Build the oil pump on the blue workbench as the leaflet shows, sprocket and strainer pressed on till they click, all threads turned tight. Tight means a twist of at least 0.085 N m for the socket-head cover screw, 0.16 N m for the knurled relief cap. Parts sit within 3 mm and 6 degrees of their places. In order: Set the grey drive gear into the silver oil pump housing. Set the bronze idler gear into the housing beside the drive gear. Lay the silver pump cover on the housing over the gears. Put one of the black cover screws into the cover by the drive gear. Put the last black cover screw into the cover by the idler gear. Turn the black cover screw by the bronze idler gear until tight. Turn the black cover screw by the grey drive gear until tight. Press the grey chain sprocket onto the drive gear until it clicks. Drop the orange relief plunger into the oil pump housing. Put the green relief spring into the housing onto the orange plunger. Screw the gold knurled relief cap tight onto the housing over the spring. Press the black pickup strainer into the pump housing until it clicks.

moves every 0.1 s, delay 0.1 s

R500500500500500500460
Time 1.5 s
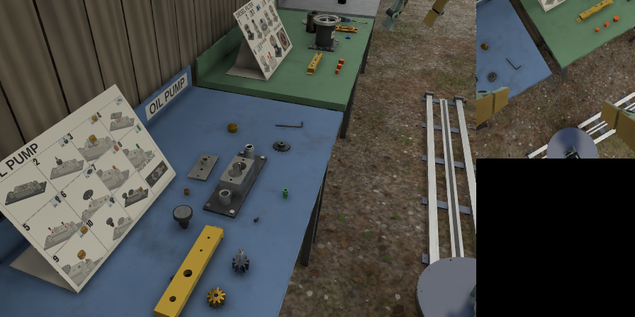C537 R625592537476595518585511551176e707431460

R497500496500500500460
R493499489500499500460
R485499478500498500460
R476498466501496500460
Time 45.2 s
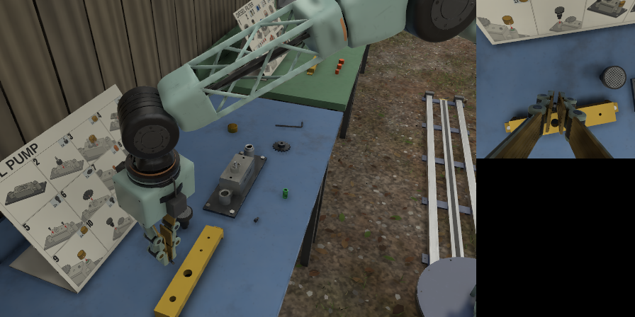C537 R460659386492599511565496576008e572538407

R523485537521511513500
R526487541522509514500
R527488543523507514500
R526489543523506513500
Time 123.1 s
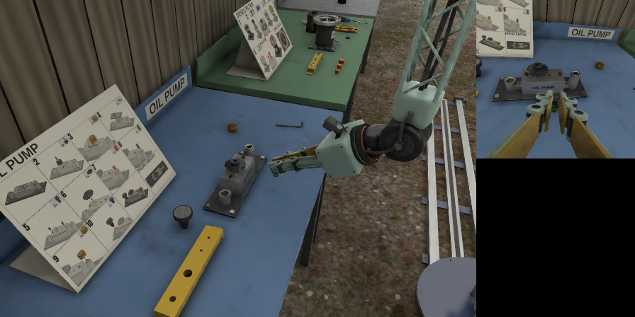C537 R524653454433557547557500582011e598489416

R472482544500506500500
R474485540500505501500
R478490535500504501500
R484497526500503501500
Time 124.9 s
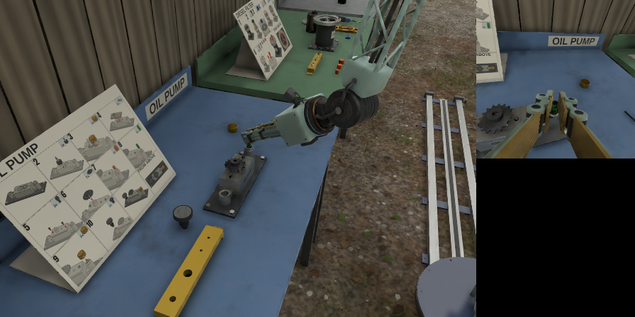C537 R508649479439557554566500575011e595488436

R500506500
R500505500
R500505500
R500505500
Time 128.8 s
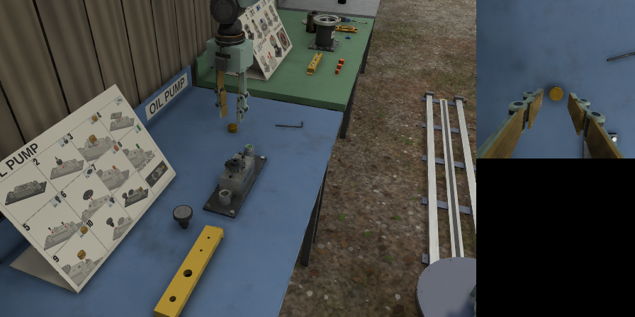C537 R494658527501600500586499449054e587510494

hold
hold
R500502500
R500507500
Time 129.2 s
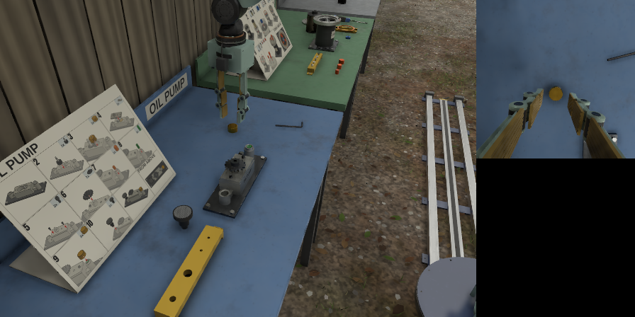C537 R494658527500600500586500449054e588510494

R500513500
R500518499
R500517499
R500515500
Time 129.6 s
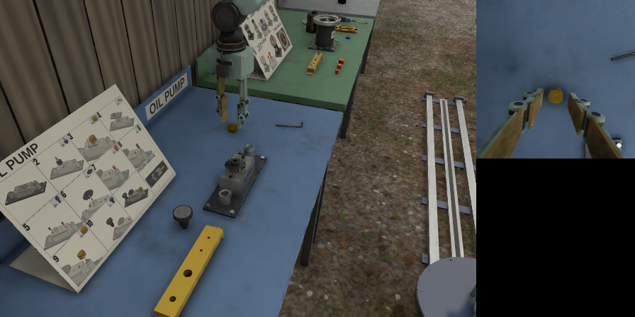C537 R494664527500600500586500449054e586512495

R501511500
R500507500
R500503500
hold
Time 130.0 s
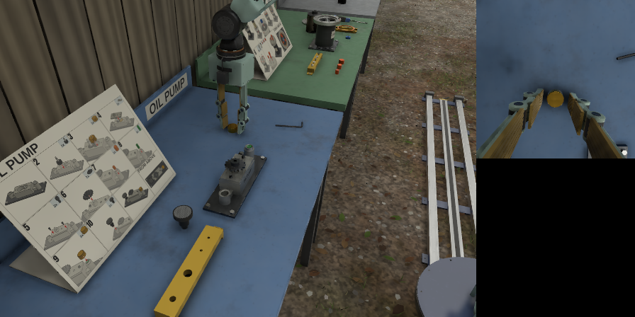C537 R494668527500600500586500449054e585515495

R500500500500500501465
hold
hold
hold
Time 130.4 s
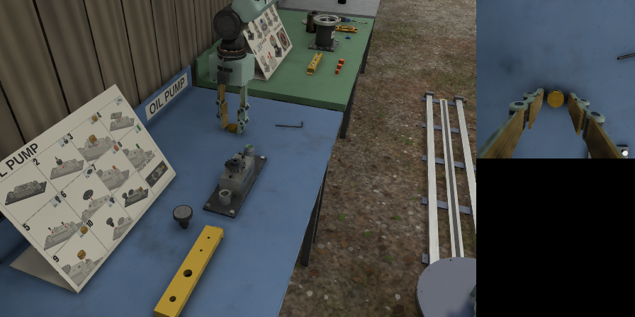C537 R494668527499600500586501449047e585515495

hold
hold
hold
hold
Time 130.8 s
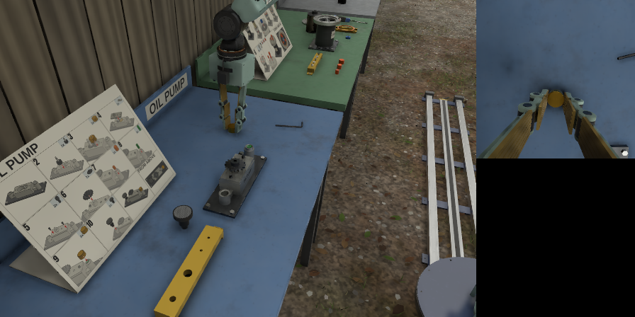C537 R494668527499600500586501449032e585515495

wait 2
R500498500
R500495499
R501488497
R502483493500499500500
R505480482500497500500
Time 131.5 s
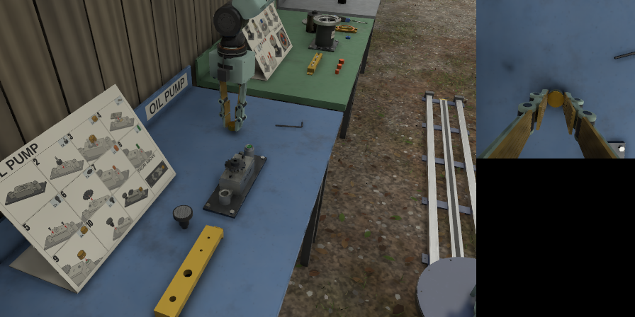C537 R494665526499600500586501449032e586513495

R508479470500496499500
R512478458500496499500
R514479451500496499500
R515481446500495498500
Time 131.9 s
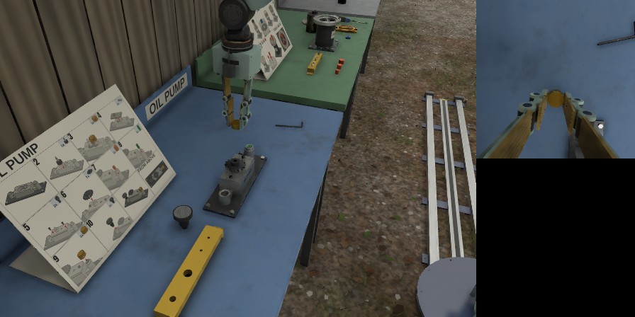C537 R498656511498600500589502454032e590502486

R515482445499495498500
R513486450499496498500
R512491457498496498500
R509499468498497498500
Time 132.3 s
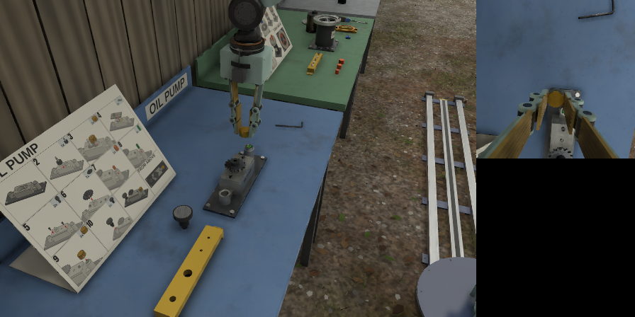C537 R505649488499600502592502460032e595491472

R506503480498498499500
R502506490
R500506497
hold
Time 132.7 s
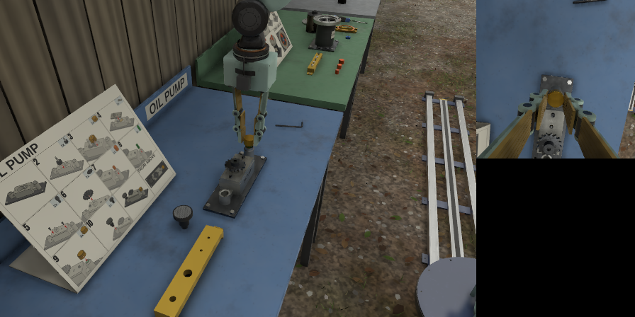C537 R507650481500600500593500463032e596489467

R500500500
hold
R500500500
hold
hold
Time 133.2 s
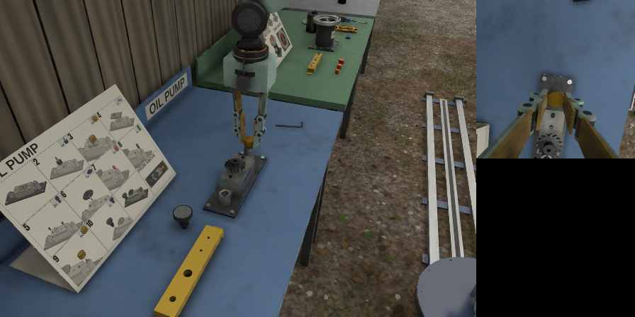C537 R507651480500600500593500463032e595489467

R500501500
R500502499
R500503499
R500504499
R500504500
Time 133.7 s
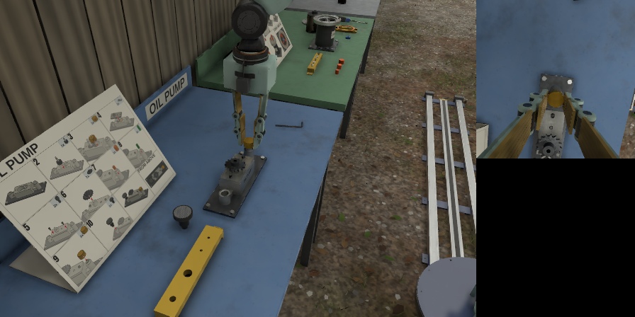C537 R507652480500600500593500463032e595490467

R500504500
R500503500
hold
hold
R500501500500516500500
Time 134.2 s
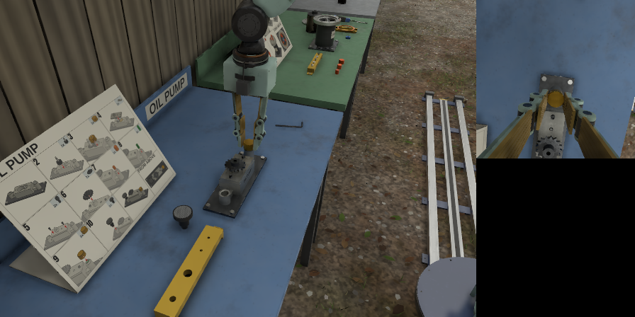C537 R507653480500600500593500463032e594491467

R500501500500533500500
R500501500500539500500
R500501500500539500500
R500501500500539500500
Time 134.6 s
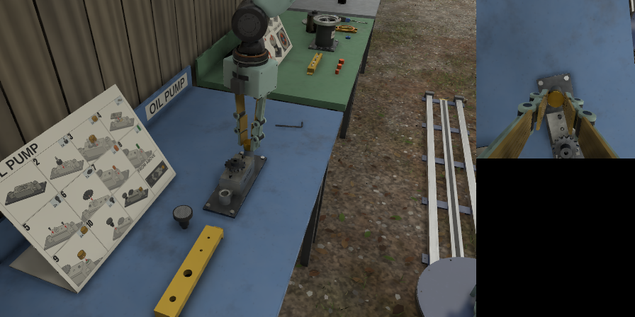C537 R507653480499600500571500429032e594491467

R501501499500539500500
R501501499500539500500
R501501499500539500500
R501501499500539500500
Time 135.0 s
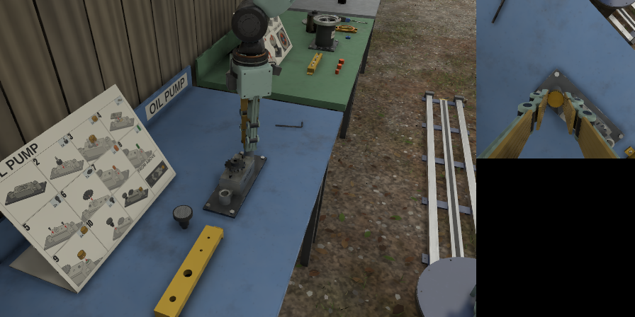C537 R506653480499600500518500402032e594491467

R501501499499539500500
R501501499499539500500
R501501499499540499500
R501501498499539499500
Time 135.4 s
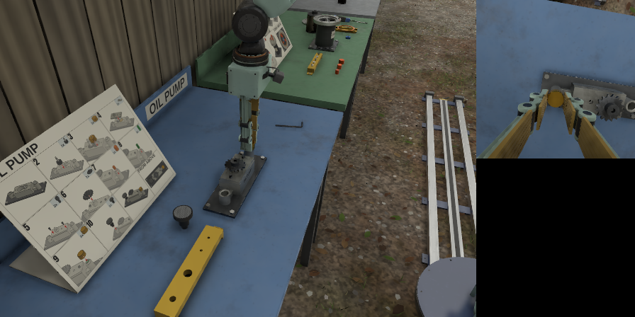C537 R506653481499600501459500409032e594490467

R501502498499534500510
R501502498500520500504
hold
R500501499499500500500
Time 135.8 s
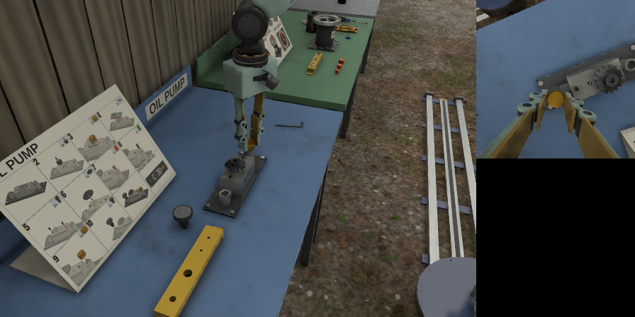C537 R507654480500600501421500438037e594491466

hold
hold
R500500500500500500500
hold
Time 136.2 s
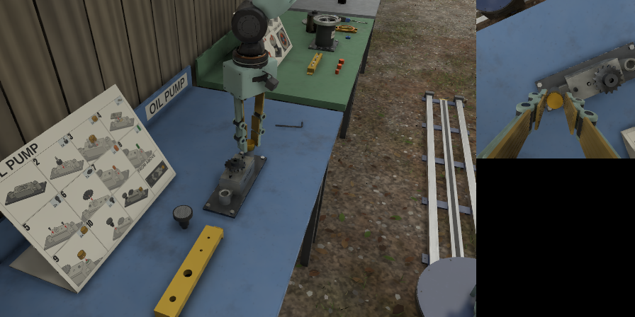C537 R507654480500600500421500439036e594491467

hold
R497500499
R495500497
R499500493
R504500490
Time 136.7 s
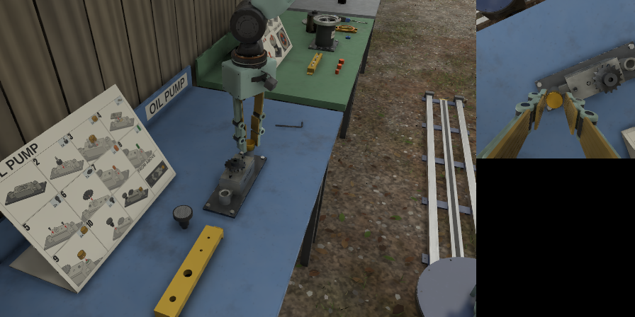C537 R506654480501600500421501439037e594491466

R508500495
R508500504
R499499515
R488499520
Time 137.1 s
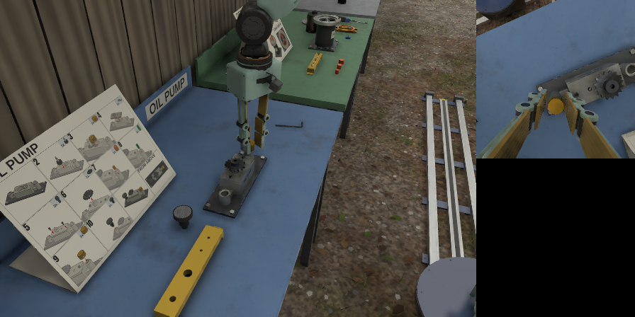C537 R509654479499600500421500438037e595489466

R486500513
R490500499
R501501486
R511501481
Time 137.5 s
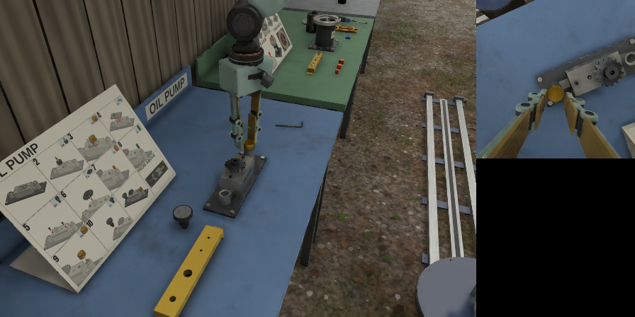C537 R505654482501600500421500438037e593493468

R514500487
R511500501
R499500515
R488499521
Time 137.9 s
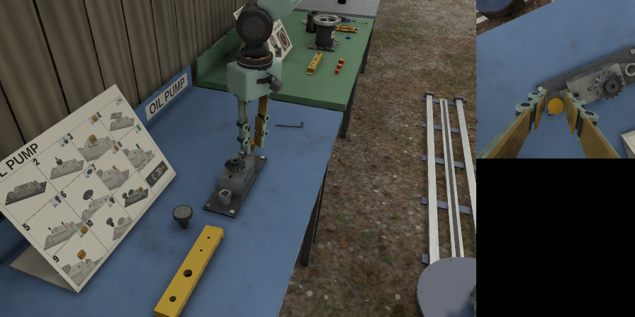C537 R509654479499600500421499438037e595489465

R486500513
R490500498
R501501486
R511501480
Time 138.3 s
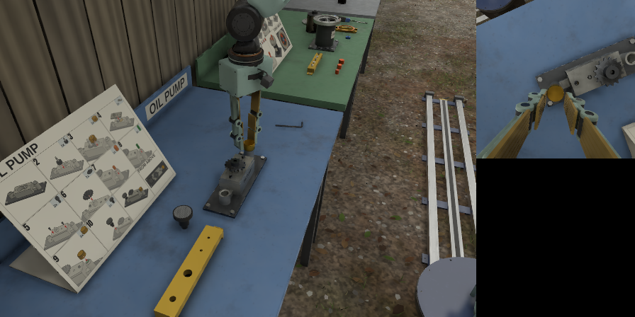C537 R504654483501600500421500438037e593493468

R514500487
R511500501
R499500515
R489499520
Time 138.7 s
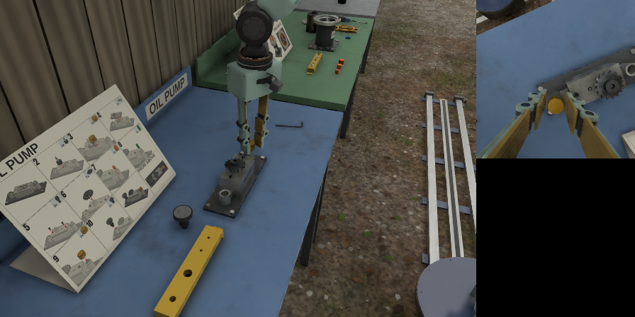C537 R509654479499600500421500438037e595489465

R486500513
R490500499
R501500486
R512500480
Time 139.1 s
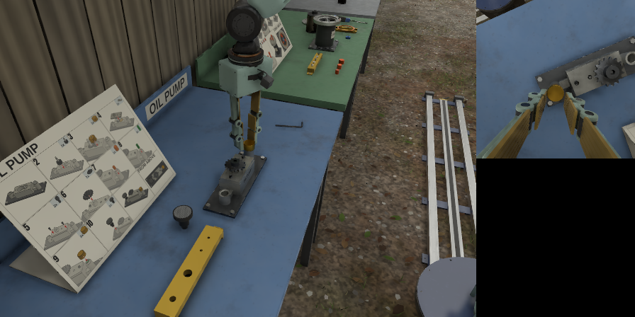C537 R504654483501600500421500439037e593493468

R514500487
R510500501
R499500515
R489499520
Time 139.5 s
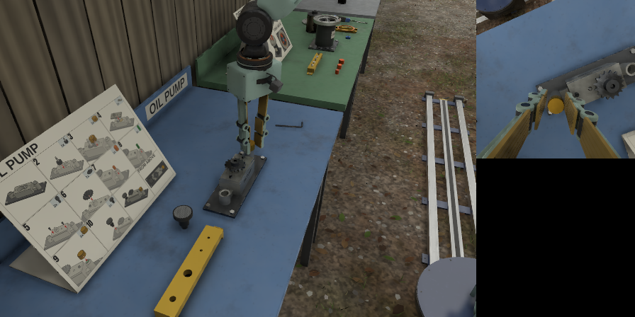C537 R509654479499600500421500438037e595489466

R486500513
R490500499
R501501486
R512501480
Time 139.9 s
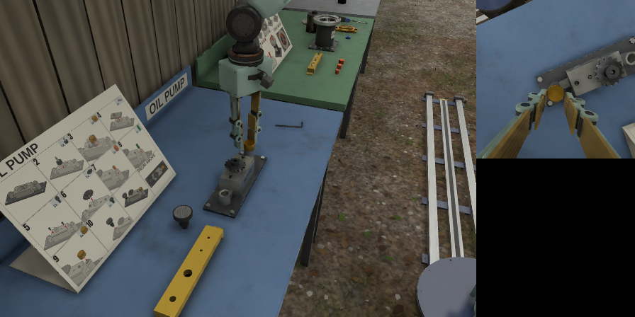C537 R504654483501600500421500439037e593493469

R514499487
R511499501
R499500515
R489500520
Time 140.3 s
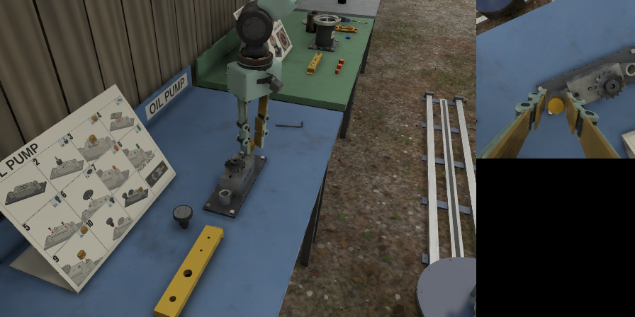C537 R509654479499600500421499438038e595489466

R486501513
R490501499
R501501486
R511500480
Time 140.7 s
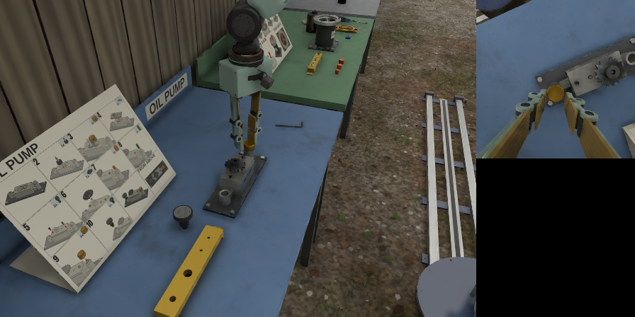C537 R505655483501600500421500439037e593493469

R514499487
R511500501
R500500515
R489500520
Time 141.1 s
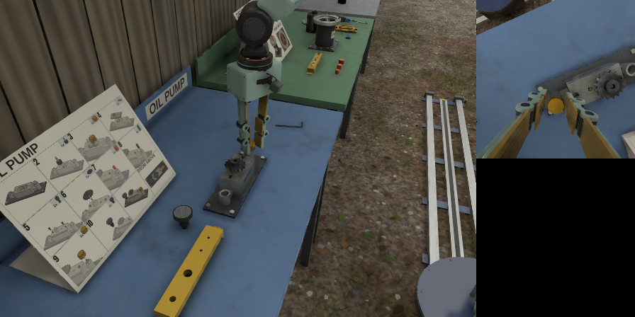C537 R509655479499600500421499438038e595490466

R486500513
R489500499
R501500486
R512500480
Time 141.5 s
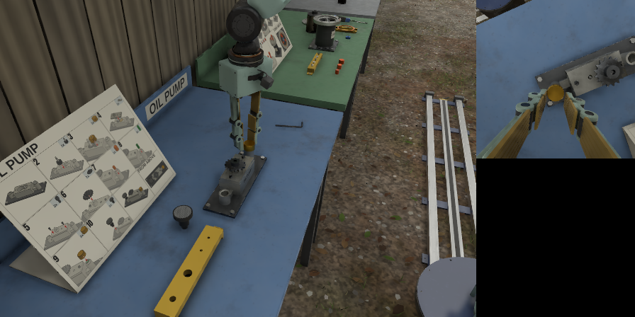C537 R504655483501600500421500439037e593493469

R514500487
R511500501
R499500515
R489499520
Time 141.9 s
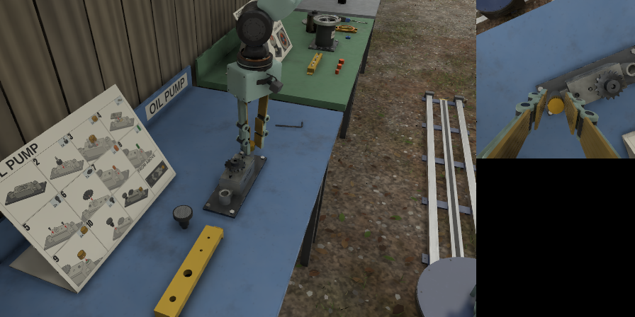C537 R509655479499600500421500438038e595490466

R486500513
R489500500
R497501491
R504501489
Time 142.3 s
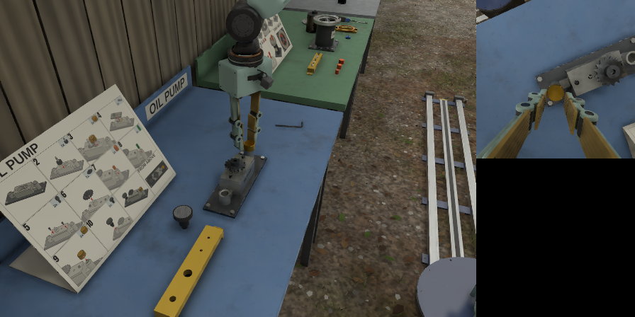C537 R504655483501600500421500438037e592493469

R506500492
R505500498
R503500501
hold
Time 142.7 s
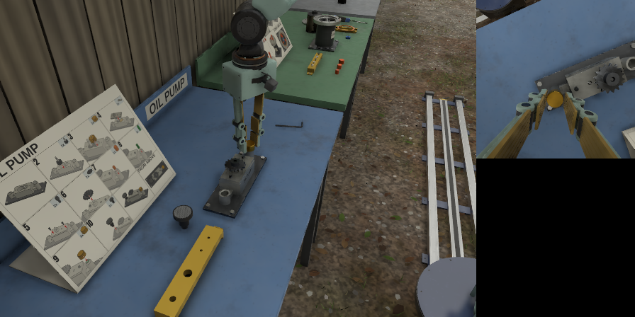C537 R506655481500600500421500438036e594492467

hold
hold
R500500500500500500483
hold
hold
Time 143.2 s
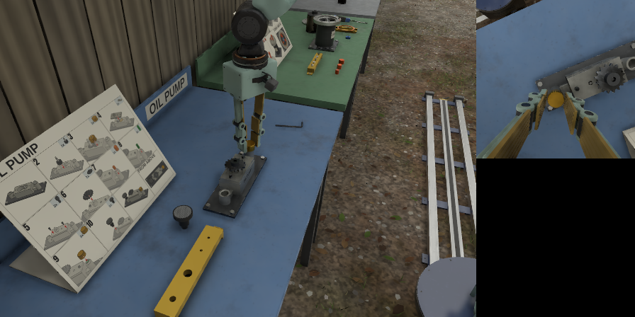C537 R507655481500600500421500439034e594491467

hold
hold
hold
R500500500500508500500
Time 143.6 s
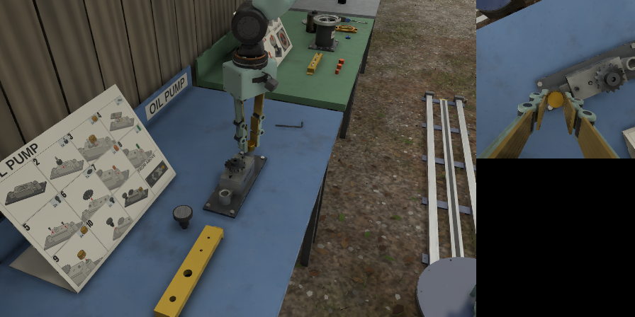C537 R507655481500600500421500439032e594491467

R500500500500522500500
R500500500500531500500
R500500500500534500500
R500500500500534500500
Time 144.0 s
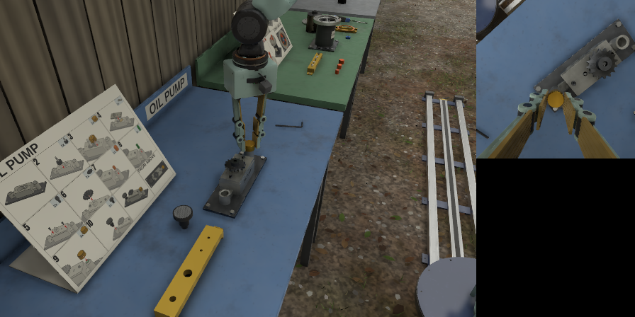C537 R507655481500600500405500470032e594492467

R500500500500534500500
R500500500500533500500
R500500500500533500500
R499500500500526500500
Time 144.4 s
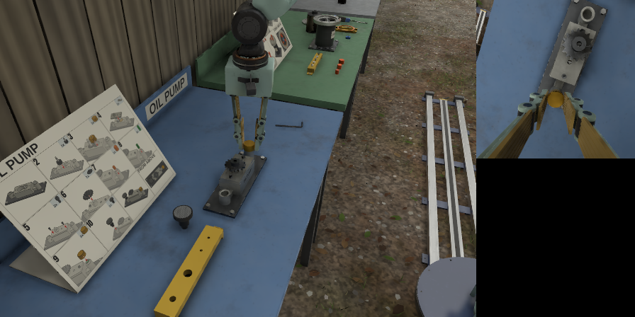C537 R507655481500600500402500521032e594492467

R499500500500512500500
hold
hold
R500500500
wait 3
R500500500500500500510
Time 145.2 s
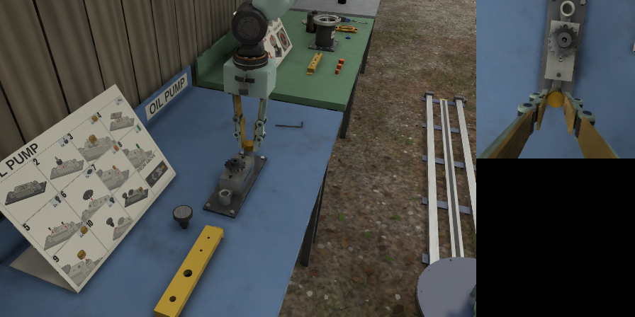C537 R507655481500600500407500537032e594491467

R500500500500500500508
hold
hold
hold
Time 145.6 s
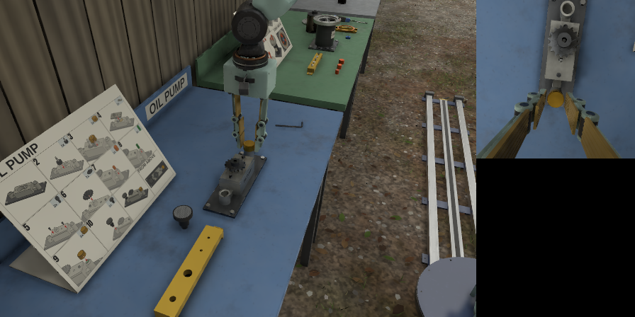C537 R507655481500600500407500537040e594491467

hold
R496500501500500500496
R493500500
R492500495
R491500489
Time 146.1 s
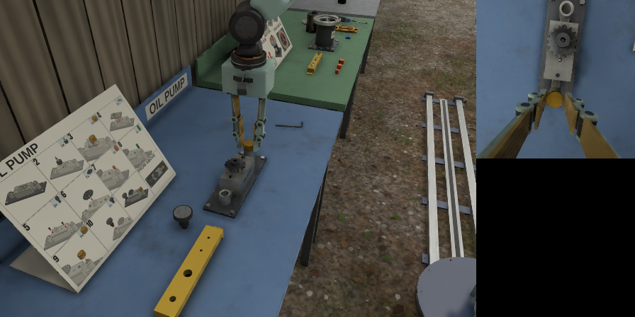C537 R506655481501600500407501537037e593492467

R497499489
R506499494
R512499508
R512500520
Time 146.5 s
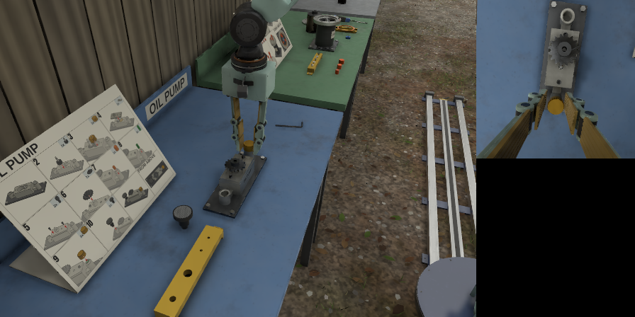C537 R506655477500600501407499537037e593492465

R505500520499501499500
R495500510
R488501493
R487500480
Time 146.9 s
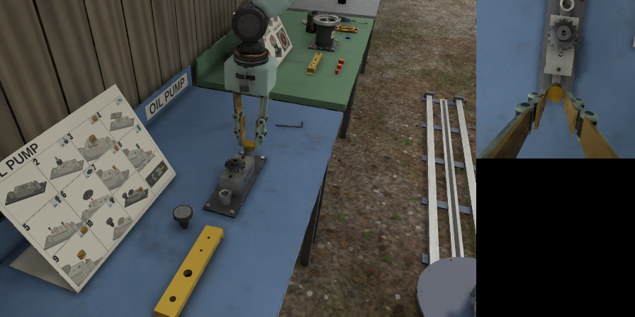C537 R507655483501600499407501538037e594492469

R494500481
R505500491
R512499507
R512500520
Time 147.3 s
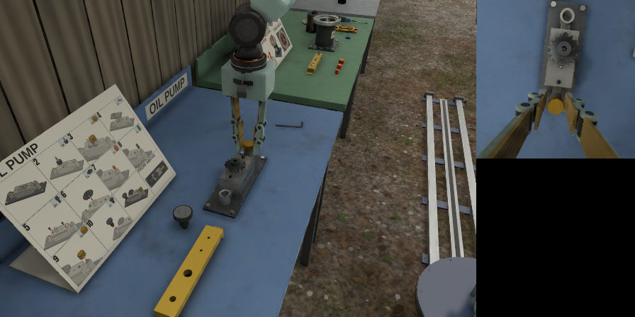C537 R506655478500600501407500538037e593492465

R505500520
R495500511
R491500499
R491500491
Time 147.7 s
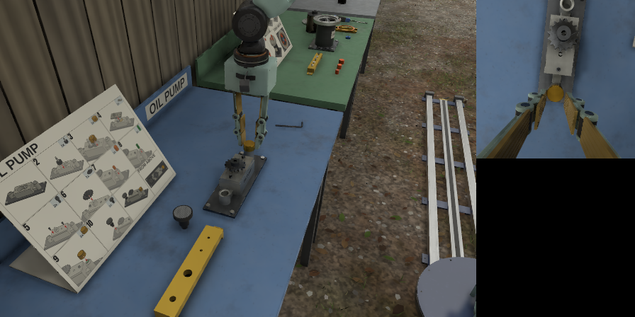C537 R507655484501600499407501538037e594491469

R494500491
R499500494
hold
hold
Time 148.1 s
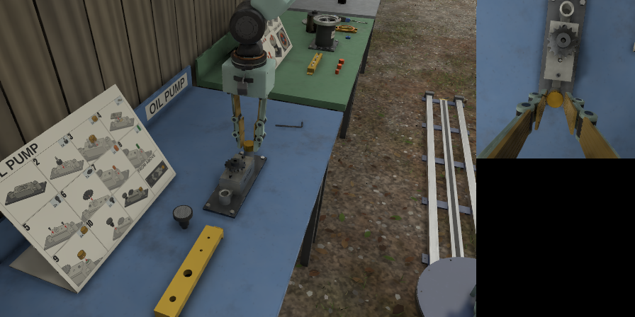C537 R507655481501600500407501538036e593492467

hold
hold
R501500500500500500483
hold
hold
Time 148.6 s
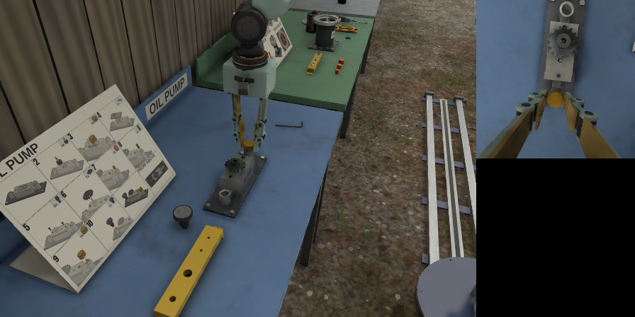C537 R507655481500600500407500538036e594492467

hold
hold
hold
R499500500500502500500
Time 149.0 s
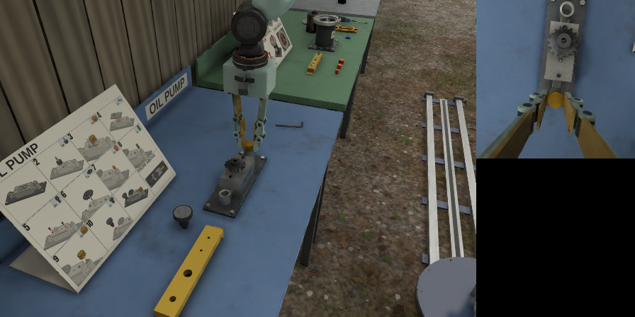C537 R507655481500600500407500538032e594492467

R499500500500514500500
R499500500500528501500
R499500500500535501500
R499500500500536500500
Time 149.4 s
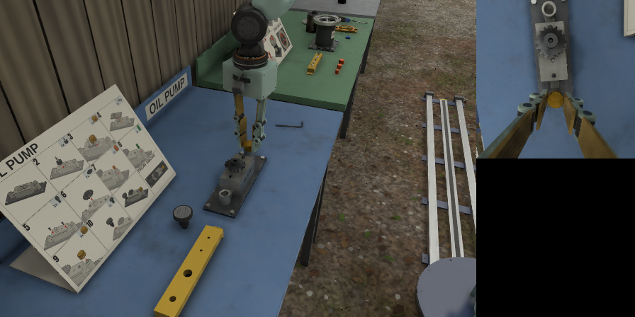C537 R507655480500600500420500561033e594492467

R499500500500536500500
R500500500500536500500
R500500500500535501500
R500500500500532500500
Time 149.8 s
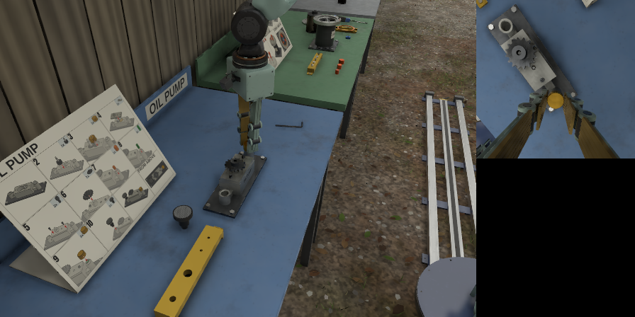C537 R507655480500600500462500593033e594492467

R500500500500521500500
hold
R500500500500502500500
hold
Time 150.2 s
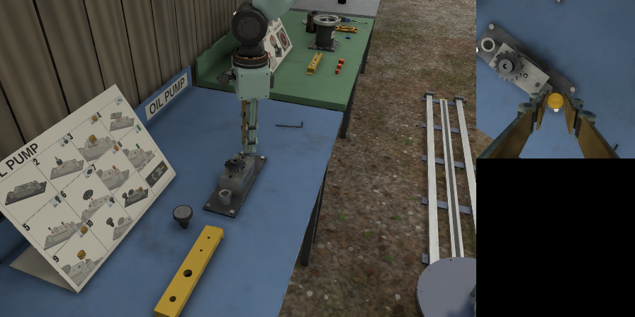C537 R507655480500600500486500599032e594491467

R500500500500501500510
R500500500500501500508
hold
hold
hold
